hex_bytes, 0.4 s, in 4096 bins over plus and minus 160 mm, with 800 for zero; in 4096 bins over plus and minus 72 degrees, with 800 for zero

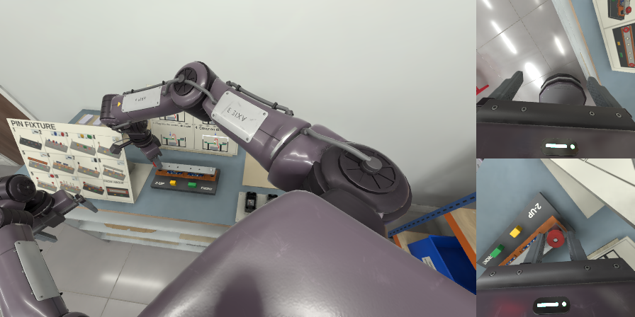R -327 588 440, 0 100 0, -71 0 71, 38. L -512 575 192, 0 100 0, 65 0 76, 110. Base. Head -49 52. Camera 681, 0 79 62, 100 0 0

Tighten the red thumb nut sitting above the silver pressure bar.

8097FE7FD800800800FFF800800800800800800000800800800800800
